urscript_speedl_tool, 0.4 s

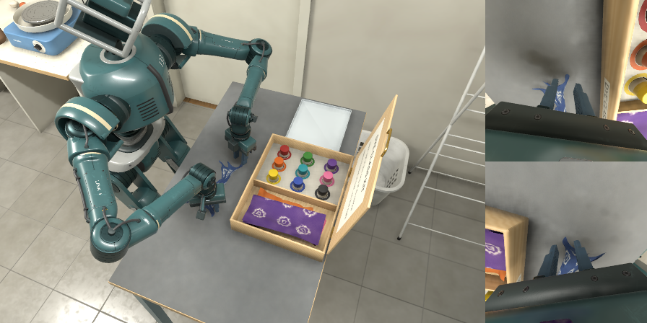R -155 1044 608, -1 100 7, -99 0 -13, 31. L -58 1045 818, -6 100 -4, 69 1 -72, 31. Base. Camera 1091, -4 79 61, 100 5 0

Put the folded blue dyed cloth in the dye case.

speedl(in_tool([0.005, -0.001, 0.059, -0.01, -0.03, 0.00]), a=5) # right
rq_move(184) # right
speedl(in_tool([0.008, 0.002, 0.058, 0.00, -0.06, -0.02]), a=5) # left
rq_move(184) # left
set_base([0.000, 0.000, 0.000])
